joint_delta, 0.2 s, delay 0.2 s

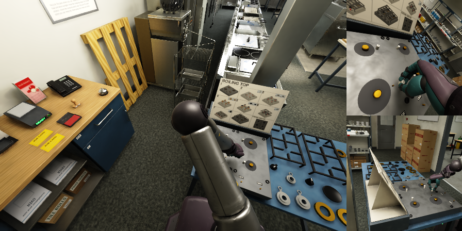R joints -49 58 -44 120 31 0 44, 479 -14 119, 0 0 -100, 64 -77 0, 3, tips 16 36 124, 24 53 125, 6 53 125, -10 42 56, -22 41 51. Torso joints 822. Base. Camera 15 184 885, 62 23 -75, 35 -94 0

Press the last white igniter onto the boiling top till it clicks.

R478529504486518508518497t498510497i499497499m500493497r500501500l501499501 B500500500
